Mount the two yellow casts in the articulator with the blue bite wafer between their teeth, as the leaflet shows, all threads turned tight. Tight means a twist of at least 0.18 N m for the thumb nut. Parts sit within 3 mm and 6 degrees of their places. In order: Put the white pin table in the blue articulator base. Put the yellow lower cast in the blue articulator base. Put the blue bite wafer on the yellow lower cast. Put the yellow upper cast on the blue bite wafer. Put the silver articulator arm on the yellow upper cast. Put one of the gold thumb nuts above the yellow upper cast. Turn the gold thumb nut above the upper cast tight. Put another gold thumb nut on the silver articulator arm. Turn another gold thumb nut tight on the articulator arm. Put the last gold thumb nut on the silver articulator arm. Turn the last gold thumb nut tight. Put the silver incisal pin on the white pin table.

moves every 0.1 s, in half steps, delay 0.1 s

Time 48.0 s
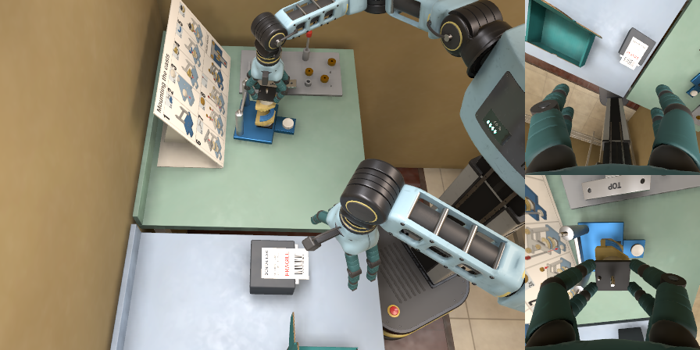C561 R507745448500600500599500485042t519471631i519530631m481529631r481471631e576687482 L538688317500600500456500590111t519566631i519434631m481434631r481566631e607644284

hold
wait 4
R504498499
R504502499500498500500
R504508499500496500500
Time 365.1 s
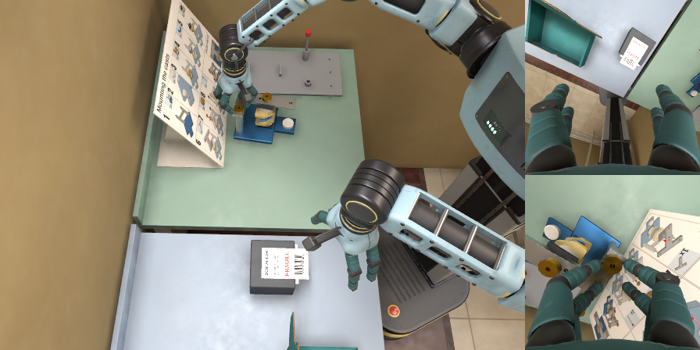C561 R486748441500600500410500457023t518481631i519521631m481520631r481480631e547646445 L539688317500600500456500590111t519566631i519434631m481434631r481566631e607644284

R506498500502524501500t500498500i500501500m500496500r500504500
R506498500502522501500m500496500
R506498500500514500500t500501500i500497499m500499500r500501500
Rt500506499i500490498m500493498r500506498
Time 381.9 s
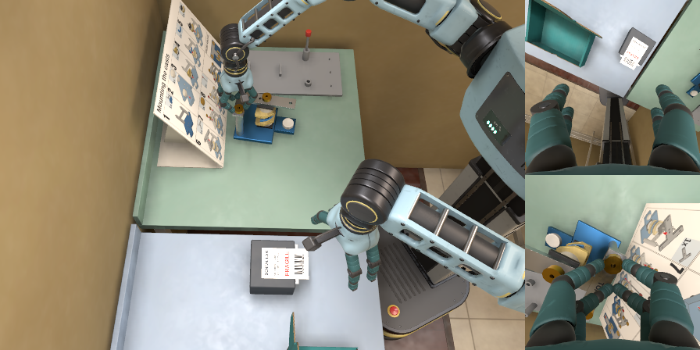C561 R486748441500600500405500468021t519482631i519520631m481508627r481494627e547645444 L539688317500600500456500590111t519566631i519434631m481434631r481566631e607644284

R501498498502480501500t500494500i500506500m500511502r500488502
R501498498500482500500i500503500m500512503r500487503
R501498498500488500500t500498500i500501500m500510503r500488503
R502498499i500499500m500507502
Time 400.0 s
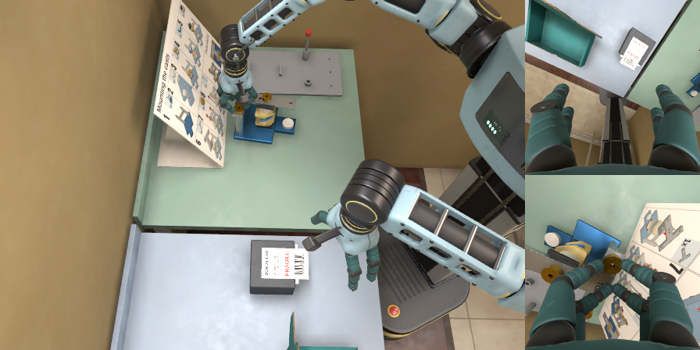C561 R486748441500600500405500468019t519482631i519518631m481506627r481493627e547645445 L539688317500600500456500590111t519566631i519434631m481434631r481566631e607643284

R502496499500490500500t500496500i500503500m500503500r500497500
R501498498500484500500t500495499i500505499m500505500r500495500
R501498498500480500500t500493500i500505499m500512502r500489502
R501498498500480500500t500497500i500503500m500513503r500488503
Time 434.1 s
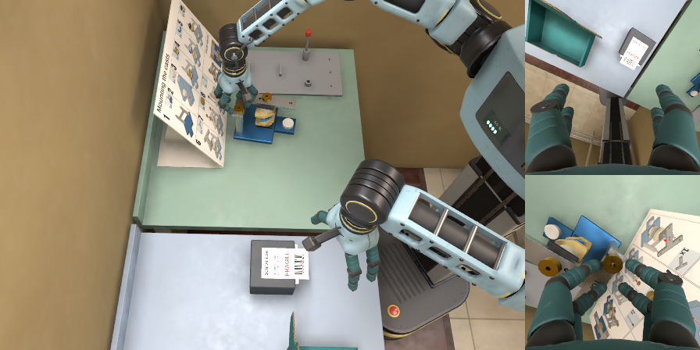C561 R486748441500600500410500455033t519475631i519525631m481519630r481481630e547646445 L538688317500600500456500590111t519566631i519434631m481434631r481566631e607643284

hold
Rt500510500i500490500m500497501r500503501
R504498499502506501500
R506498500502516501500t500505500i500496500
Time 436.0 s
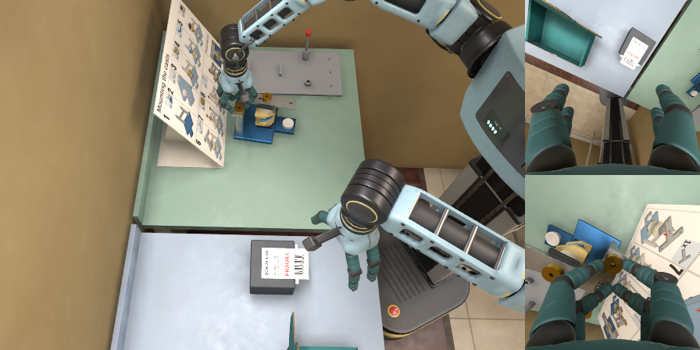C561 R486748441500600500407500464023t519481631i519521631m481508627r481493627e547646445 L539688317500600500456500590111t519566631i519434631m481434631r481566631e607643284

R501498498500482500500t500494500i500505500m500511503r500488503
Rt500497500i500501500m500511503r500488503
Rm500509503
R502496499499498502500r500494502
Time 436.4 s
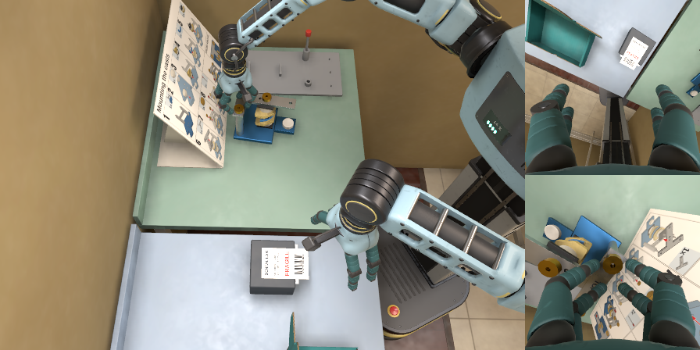C561 R486748441500600500410500456033t519476631i519525631m481519630r481481630e547646445 L538688317500600500456500590111t519566631i519434631m481434631r481566631e607643284

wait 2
R504498499m500501500
Rm500501500r500499500
Rt500506500i500495500m500495500r500505500
R504498499500502500500t500510500m500495500
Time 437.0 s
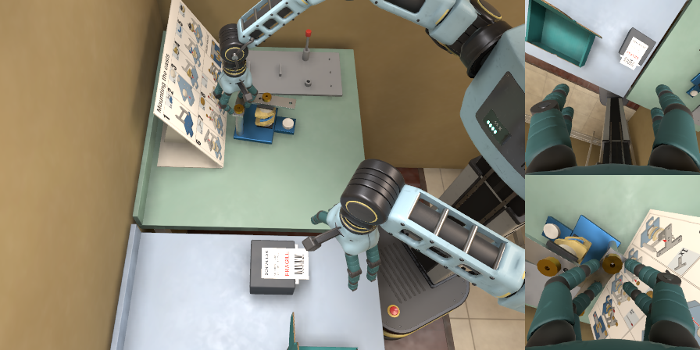C561 R486748441500600500410500456032t519476631i519524631m481523631r481477631e547646445 L538688317500600500456500590111t519566631i519434631m481434631r481566631e607643284

R504498499500506500500t500505500i500495500m500495500r500505500e499508504
R506498500500516500500t500502500i500495500m500495500r500505500
R506498500500524500500t500503499i500496499m500497499r500503499
R506498500500522500500t500507498i500490497m500492497r500509497
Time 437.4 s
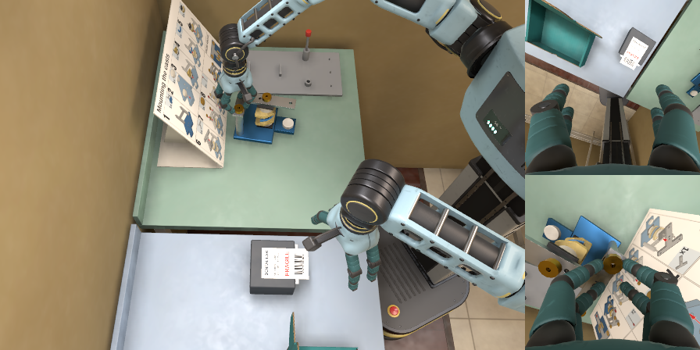C561 R486748441500600500408500461023t519481631i519520632m481517631r481483631e547646446 L539688317500600500456500590111t519566631i519434631m481434631r481566631e607643284

R506498500502514501500t500511496i500484494m500487494r500513494
Rt500512496i500484494m500487495r500513495
R504498499500502500500t500512496i500483494m500490496r500510496
R502498499500502500500
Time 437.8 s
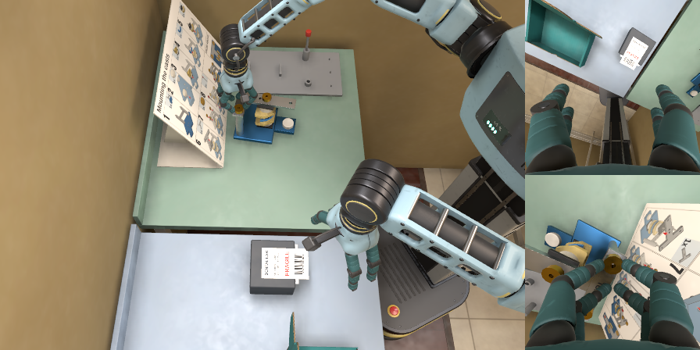C561 R486748441500600500405500468020t519483631i519519631m481507627r481493627e547645445 L538688317500600500456500590111t519566631i519434631m481434631r481566631e607643284

hold
hold
hold
hold
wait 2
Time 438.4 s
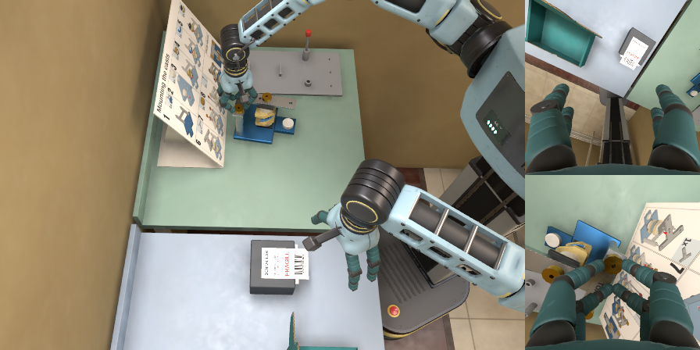C561 R486748441500600500405500469019t518483631i519519631m481506627r481494627e547645445 L539688317500600500456500590111t519566631i519434631m481434631r481566631e607643284

hold
R502498499500498500500t500506498i500491497m500498499r500502499
R501498498500496500500t500501500i500501500m500499500r500500499
R501498498500490500500t500498500i500502500m500502500r500498500
R501498498500484500500t500496500i500504500m500504500r500496500
R501500498500480500500t500494500i500506500m500510502r500490502
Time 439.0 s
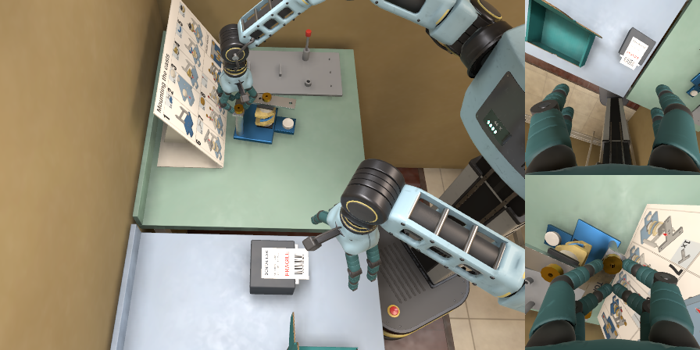C561 R486748441500600500407500464024t518480631i519521631m481508627r481492627e547646445 L539688317500600500456500590111t519566631i519434631m481434631r481566631e607643284

R501500498500480500500t500494500i500505500m500512503r500488503
Rt500497500i500502500m500512503r500488503
R502496499
Rt500501500i500499500m500506502r500495502
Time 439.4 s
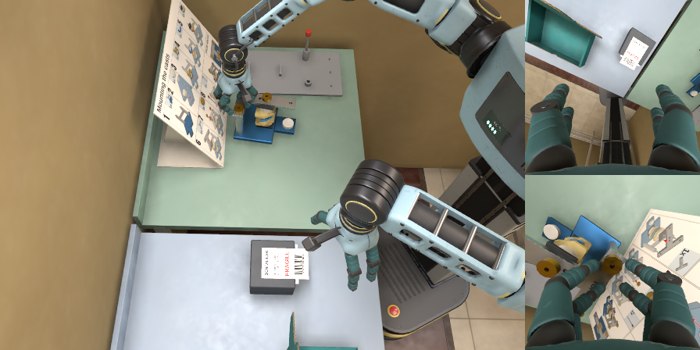C561 R486749441500600500410500456033t518475631i519525631m481520630r481480630e547647446 L538688317500600500456500590111t519566631i519434631m481434631r481566631e607643284

Rr500497501
Rr500498501
hold
Rr500499500
Rt500505500i500495500m500495500r500505500
R504498499500502500500
R504496499500506500500t500505500i500495500m500494500
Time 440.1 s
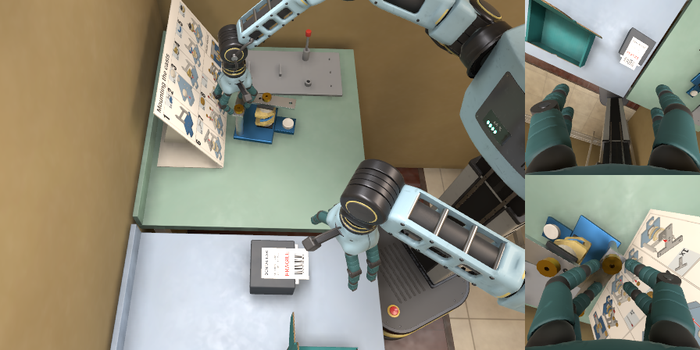C561 R485749441500600500410500456028t518478631i519522631m481522631r481478631e547646446 L538688317500600500456500590111t519566631i519434631m481434631r481566631e607643284

R506496500500516500500t500505500i500495500m500494500r500505500
R506496500499524502500t500501500i500499500m500498500r500502500
R506498500t500505498i500493498m500494498r500506498
R506498500500510500500t500508496i500487495m500489495r500511495
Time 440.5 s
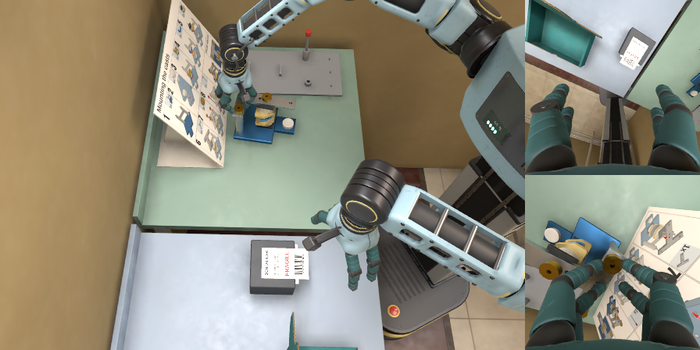C561 R486748441500600500407500463022t518481632i519520632m481516631r481483631e547646446 L539688317500600500456500590111t519566631i519434631m481434631r481566631e607643284

Rt500512496i500483494m500485494r500515494
Rt500510496m500489495r500511495
Rt500511496i500483493m500493497r500507497
hold
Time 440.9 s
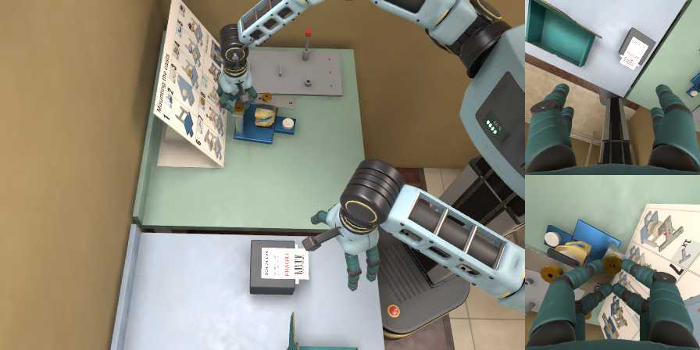C561 R486749441500600500406500467020t518482631i519518631m481506627r481493627e547646445 L538688317500600500456500590111t519566631i519434631m481434631r481566631e607643284

Rr500505498
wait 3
R504494499
hold
hold
Rt500508498i500487496m500496499r500504499
R504496499500496500500t500503500i500496499m500499500r500501500
R502496499500490500500t500499500i500501500m500501500r500499500
R502496499500482500500t500497500i500503500m500503500r500497500
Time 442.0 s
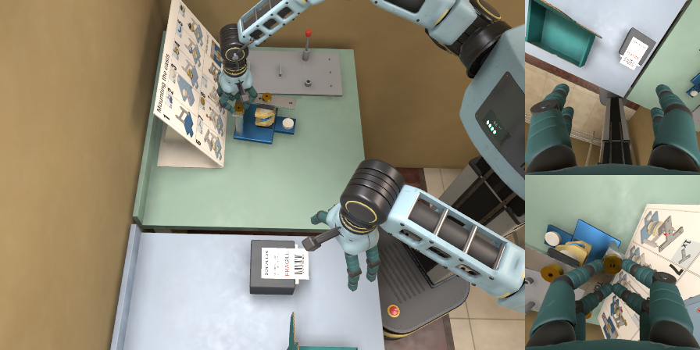C561 R486748441500600500406500465022t518481631i519520631m481507628r481493628e547646445 L539688317500600500456500590111t519566631i519434631m481434631r481566631e608643284

R501496496500480500500t500495500i500505500m500505500r500495500
R501496496500480500500t500494500i500505500m500512502r500489502
Rt500497500m500513503r500488503
R502498499i500501500m500511503r500489503
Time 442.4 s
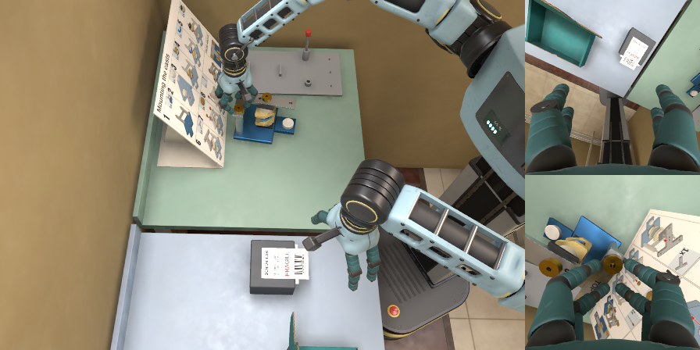C561 R486748441500600500410500456031t518476631i519524631m481514629r481486628e547646446 L539688317500600500456500590111t519566631i519434631m481434631r481566631e608643284

R504498499499498502500m500507502
Rm500504501r500495501
hold
Rm500502500
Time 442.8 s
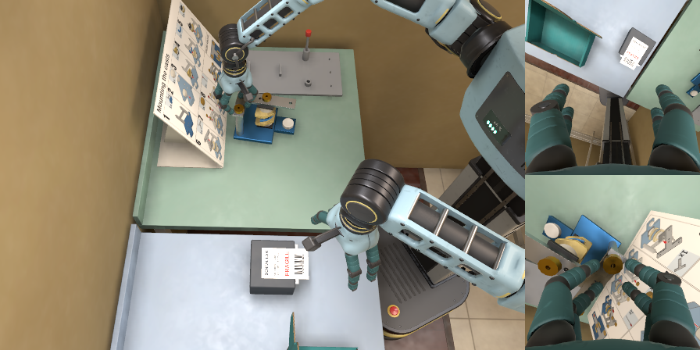C561 R486748441500600500411500454032t518476631i519525631m481523631r481477631e547646446 L539688317500600500456500590111t519566631i519434631m481434631r481566631e607643284

hold
Rt500505500i500494499m500495500r500504500
R502498501500502500500m500495500
R504500501500508500500t500505500i500494500
R506500502500516500500t500505500i500495500m500495500r500504500
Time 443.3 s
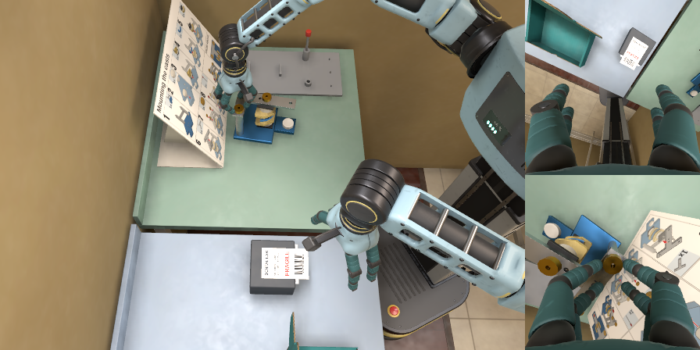C561 R486748441500600500410500455024t518480631i519521631m481519631r481480631e547646446 L538688317500600500456500590111t519566631i519434631m481434631r481566631e607643284

R508498500502524501500t501500500i500501500m500495500r500504500
R506498500502522501500t500499500r500504500
R506498500t500503499i500495498m500498499r500502499
R504498499500506500500t500507498i500488497m500493497r500507498
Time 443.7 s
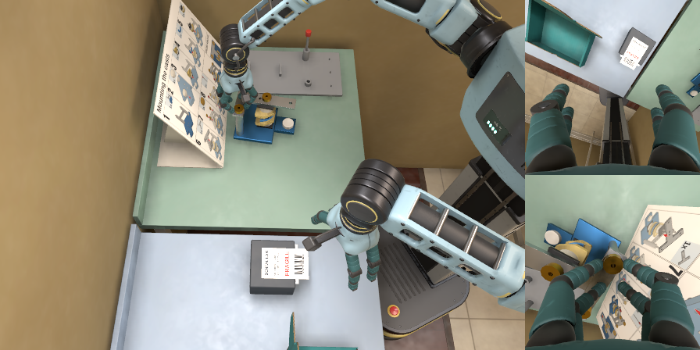C561 R486748441500600500406500466024t519481631i519521631m481515631r481484631e547645445 L539688317500600500456500590111t519566631i519434631m481434631r481566631e607643284

Rt500511496i500483494m500488494r500512495
Rt500511496i500482494m500487495r500513495
Rt500511496i500482494
hold
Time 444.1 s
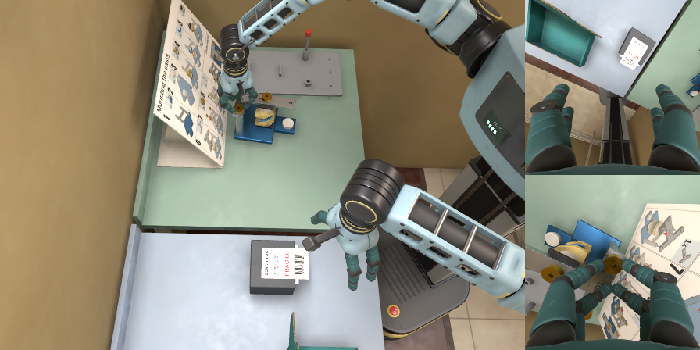C561 R486749441500600500405500467019t519483630i519519631m481505627r481493627e547645445 L538688317500600500456500590111t519566631i519434631m481434631r481566631e607643284

hold
Rt500505498i500491497m500498499r500502499
R502496499500496500500t500501500i500500499m500500499r500501500
R502496499500488500500t500498500i500502500m500502500r500498500
R501498498500482500500t500496500i500504500m500504500r500496500
R501498498500480500500t500494500i500505500m500511502r500490501
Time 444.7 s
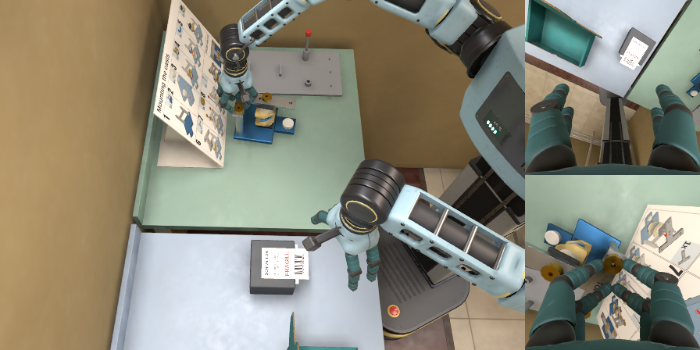C561 R486748441500600500407500462024t519481631i519521631m481507627r481491627e547646445 L539688317500600500456500590111t519566631i519434631m481434631r481566631e608643284

R501498498500482500500t500494500i500505500m500513503r500488503
R502498499500488500500t500497500i500501500m500512503r500489503
Rm500509502r500492502
Rt500501500r500495501
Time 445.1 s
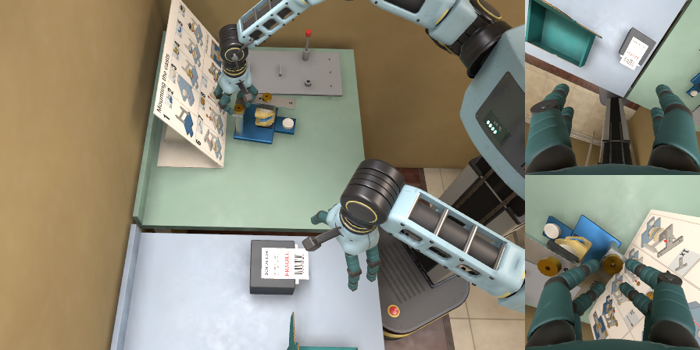C561 R486748441500600500411500455032t519475631i519524631m481520630r481480630e547646446 L538688317500600500456500590111t519566631i519434631m481434631r481566631e607643284

Rr500497501
Rm500502501
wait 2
R502496499500502500500t500504500i500495500m500496500r500505500
R504496499500506500500m500495500
R506496500500516500500t500504500i500495500m500495500r500505500
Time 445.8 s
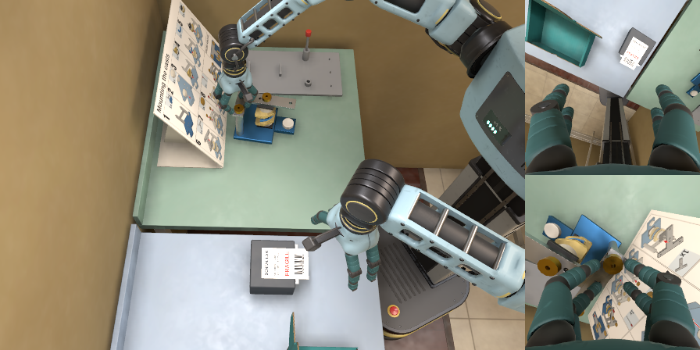C561 R486748441500600500411500455030t519477631i519523631m481523631r481477631e547646446 L539688317500600500456500590111t519566631i519434631m481434631r481566631e607643284

R508498500500524500500t500504500i500498500m500495500r500505500
R506498500500522500500t500504500i500500499m500495500r500505500
R506498500500516500500t500499500i500498499m500499500r500501500
Rt500503499i500491498m500494498r500506498
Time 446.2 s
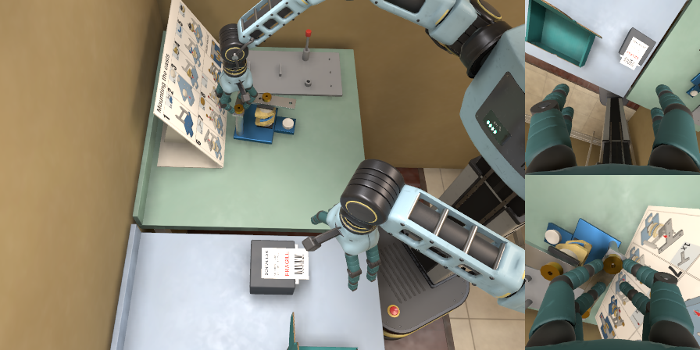C561 R486748441500600500406500466023t519482631i519521631m481516631r481484631e547646445 L539688317500600500456500590111t519566631i519434631m481434631r481566631e607643284

Rt500507497i500485495m500489495r500511495
Rt500510496i500482494m500486494r500514494
hold
Rt500510497i500483494r500507497
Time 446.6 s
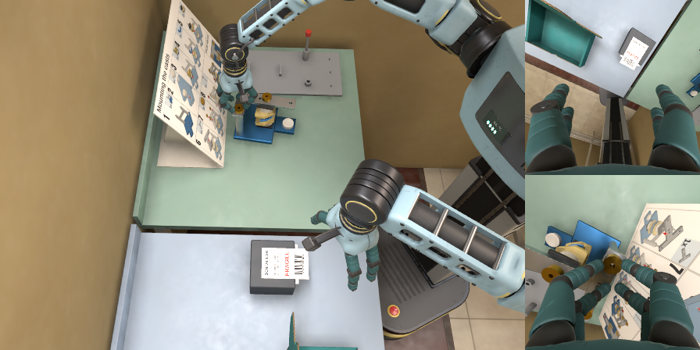C561 R486748441500600500405500468020t519482630i519518631m481508628r481492628e547645445 L538688317500600500456500590111t519566631i519434631m481434631r481566631e607643284

Rm500495498r500505498
hold
Rt500507498i500487496m500496499r500504499
R504496499502498501500t500502500i500495499m500499500r500501500
R502496499502494501500t500499500i500501500m500501500r500499500
R502498499500488500500t500497500i500503500m500503500r500497500
R501498498500482500500t500495500i500505500m500505500r500495500
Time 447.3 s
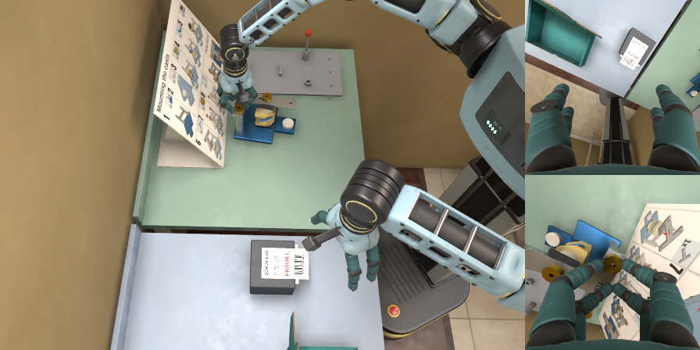C561 R486748441500600501406500466022t519481631i519520631m481508628r481493628e547645445 L539688317500600500456500590111t519566631i519434631m481434631r481566631e608643284

R501498498499480502500
R501498498499482502500t500499500i500502500m500506501r500494501
Rt500499500m500509502r500491502
Rm500510503r500490503
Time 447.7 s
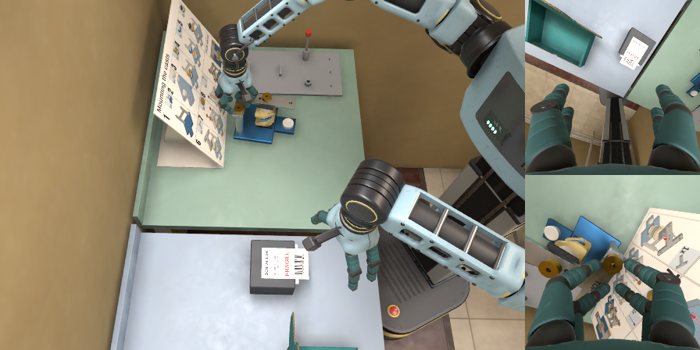C561 R486748441500600500410500456030t519477631i519524631m481513628r481488628e547646446 L539688317500600500456500590111t519566631i519434631m481434631r481566631e607643284

R504498499500498500500m500509502r500491502
Rm500506502r500494502
Rr500496501
hold
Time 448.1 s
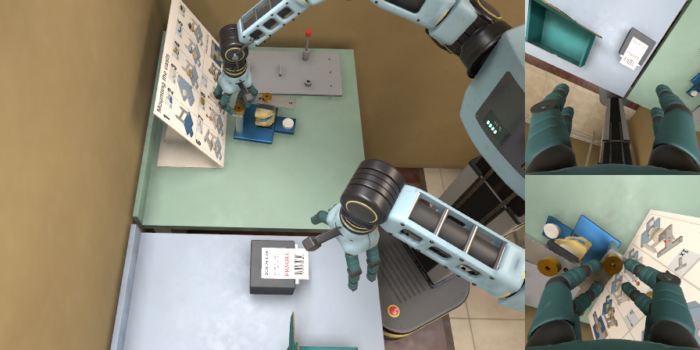C561 R486748441500600500411500455030t519477631i519524631m481522630r481479630e547646446 L539688317500600500456500590111t519566631i519434631m481434631r481566631e607643284

Rm500501500
Rt500504500i500495500m500495500r500505500
R502496499500504500500r500505500
R504496499500508500500t500504500i500495500
R506496500500516500500t500504500m500495500r500505500
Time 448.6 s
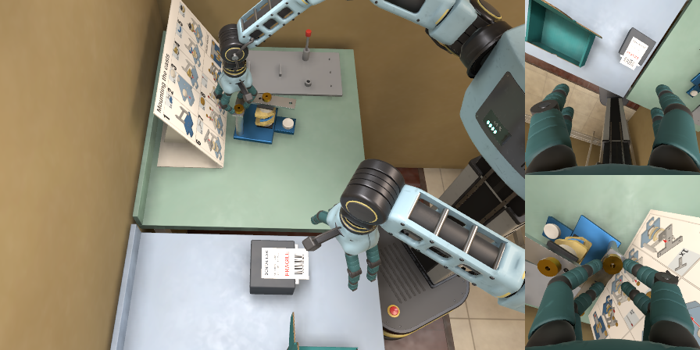C561 R486748441500600500410500457024t519480631i519520631m481519631r481481631e547646446 L539688317500600500456500590111t519566631i519434631m481434631r481566631e607643284

R508498500500524500500t500502500i500500499m500496500r500504500
R506498500500522500500t500503499i500493497m500495498r500505498
Rt500506497i500486495m500490496r500510496
R504496499500506500500t500509496i500481493m500487494r500513494
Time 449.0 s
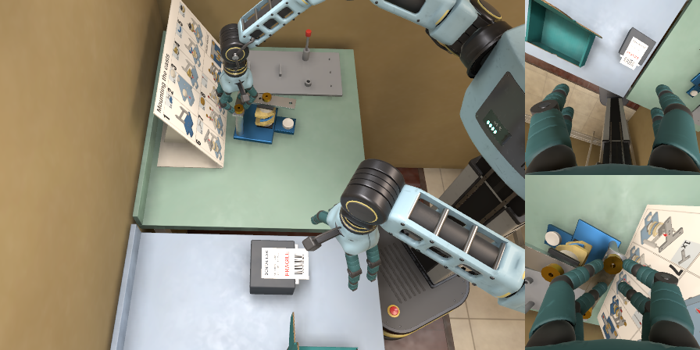C561 R486748441500600500406500467022t519481631i519520631m481515630r481485630e547645445 L539688317500600500456500590111t519566631i519434631m481434631r481566631e607643284

Ri500483494
R504496499t500510497i500483494m500492497r500507497
Rm500495498
hold
hold
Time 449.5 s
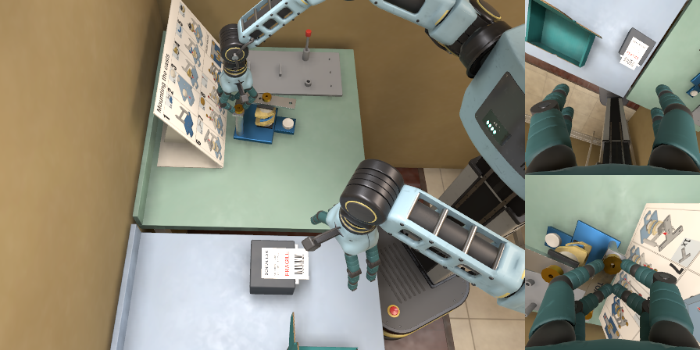C561 R486748441500600500405500469019t519482630i519518631m481506627r481493627e547645445 L538688317500600500456500590111t519566631i519434631m481434631r481566631e608643284

hold
R504496499500498500500t500505498i500491497m500498499r500502499
R504496499500494500500t500501500i500501500m500499500r500500499
R502496499500488500500t500498500i500502500m500502500r500498500
R501496498500484500500t500496500i500504500m500504500r500496500
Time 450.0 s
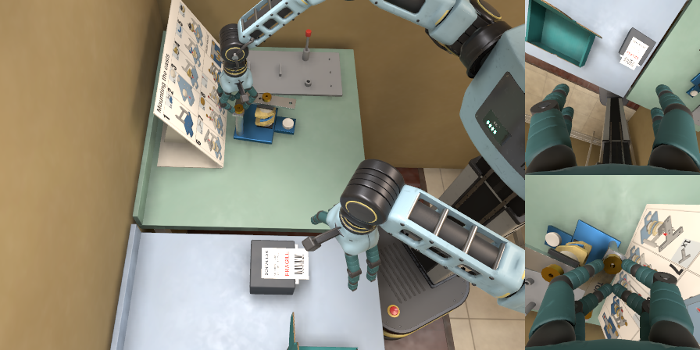C561 R486748441500600500406500466022t519481630i519520631m481507627r481492627e547645445 L538688317500600500456500590111t519566631i519434631m481434631r481566631e608643284

R501498498502482501500t500495500i500503500m500505500r500496501
R501498498502482501500i500503500
Rt500499500i500501500m500509502r500491502
Ri500501500m500510503r500490503
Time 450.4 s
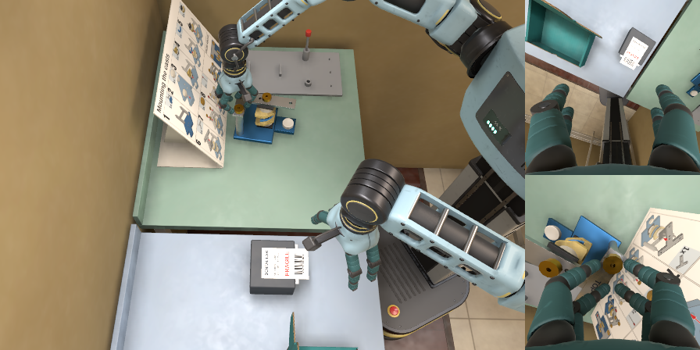C561 R486748441500600501410500457030t519477630i519523631m481511627r481489627e547646445 L539688317500600500456500590111t519566631i519434631m481434631r481566631e607643284

Rt500500501m500510503r500490503
Rm500508502r500493502
Rr500495501
Rm500503501
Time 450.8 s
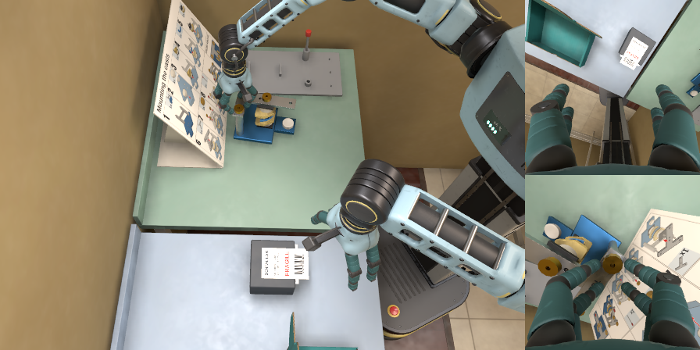C561 R486748441500600501410500456030t519477631i519524631m481522630r481478631e547646445 L539688317500600500456500590111t519566631i519434631m481434631r481566631e607643284

hold
Rt500506500i500495500m500497501r500504501
R504498499499502502500
R504498499499506502500t500506499i500495500m500496500
R506498500500516500500t500501500i500495500m500495500r500505500
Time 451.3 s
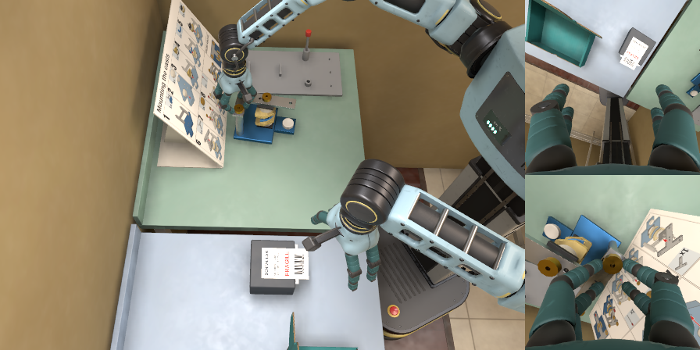C561 R486748441500600500410500457023t519481632i519520631m481520631r481480631e547646445 L539688317500600500456500590111t519566631i519434631m481434631r481566631e607643284

R508498500500524500500i500500499m500495500r500505500
R506498500500522500500t500502499i500498499m500499499r500502499
Rt500507498i500492498m500494498r500507498
R504498499500506500500t500510496i500485495m500489495r500512495
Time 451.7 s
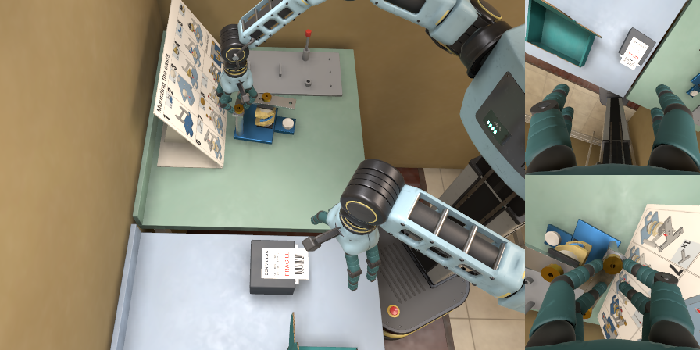C561 R486748441500600500405500468022t519481631i519520631m481517630r481485631e547645445 L538688317500600500456500590111t519566631i519434631m481434631r481566631e607643284

Rt500512496i500483494m500486495r500514494
hold
Ri500483493
Rt500511496i500483494
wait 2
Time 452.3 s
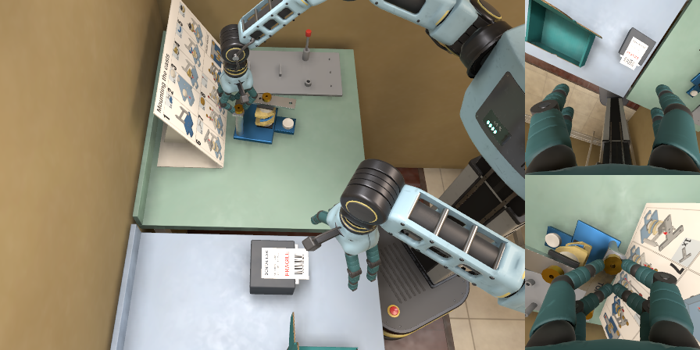C561 R486748441500600500405500469019t519483631i519519631m481507627r481494627e547645444 L539688317500600500456500590111t519566631i519434631m481434631r481566631e607643284

R502496499500498500500t500506498i500491497m500498499r500502499
R502496499500494500500t500499500i500500499m500500499r500501500
R502498499500488500500t500498500i500502500m500502500r500498500
R501498498500484500500t500496500i500504500m500504500r500496500e502510509
R501498498500482500500t500494500i500506500m500510502r500489502
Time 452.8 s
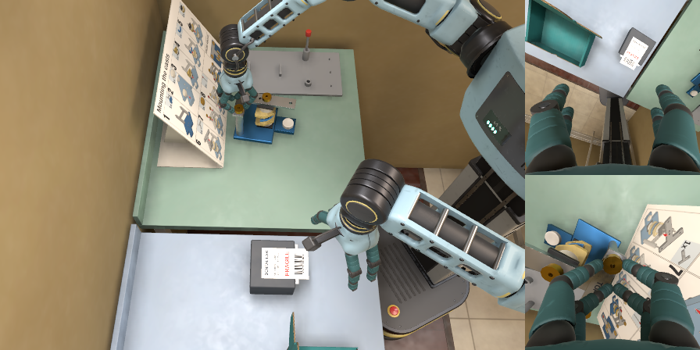C561 R486748441500600500407500463024t519480631i519521631m481509627r481493627e547646445 L539688317500600500456500590111t519566631i519434631m481434631r481566631e607643284

R501498498500482500500i500506500m500512503r500487503
Rt500498500i500501500m500511503r500488503
Rm500508502r500491502
hold
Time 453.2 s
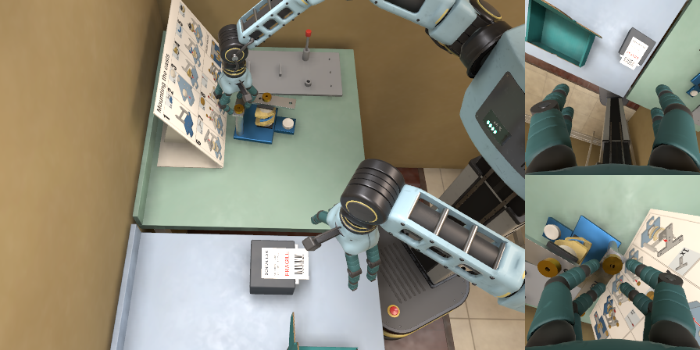C561 R486749441500600500410500456032t519476631i519525631m481520630r481480630e547646446 L539688317500600500456500590111t519566631i519434631m481434631r481566631e607643284

Ri500499500m500503501
Rr500498501
hold
Rm500501500
Rt500505500i500496500m500495500r500505500
R504496499500502500500
R504496499500506500500i500496500r500505500
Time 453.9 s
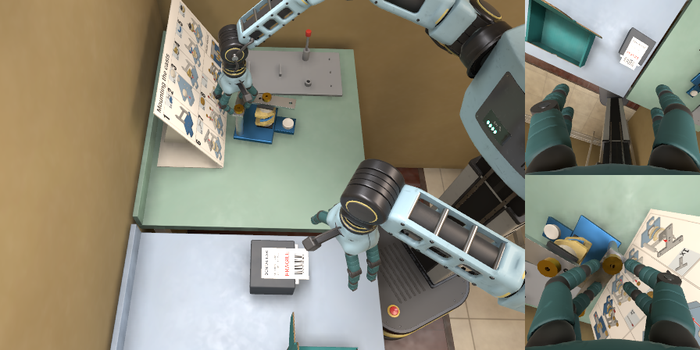C561 R486749441500600500410500456030t519477631i519523631m481523631r481477631e547646446 L539688317500600500456500590111t519566631i519434631m481434631r481566631e607643284

R506496500500514500500t500505500i500496500m500495500r500505500
R508496500499522502500t500500501i500495500m500495500r500505500
R506496500499518502500t500503499i500495499m500495499r500505499
Rt500507497i500489496m500491496r500509496
